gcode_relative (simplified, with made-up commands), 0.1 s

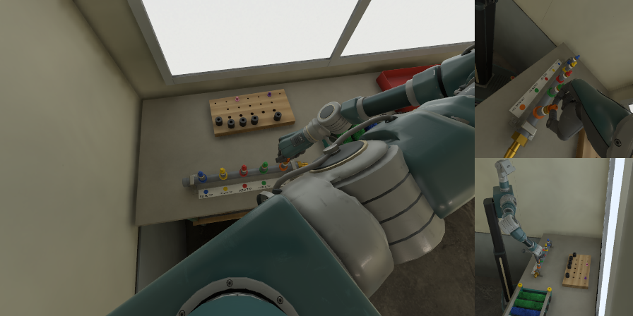R 226 -343 118, 2 -1 -100, 29 96 -1, 1, tips 18 34 106, 19 56 108, 6 45 65, -10 42 57, -22 42 52. Base. Head -34 66. Camera 100 -40 753, 34 -23 -91, -57 -82 0

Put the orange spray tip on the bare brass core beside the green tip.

G91 G1 X0.1 Y0.3 Z-0.8 A1.1 B-0.1 C0.0 S0.0
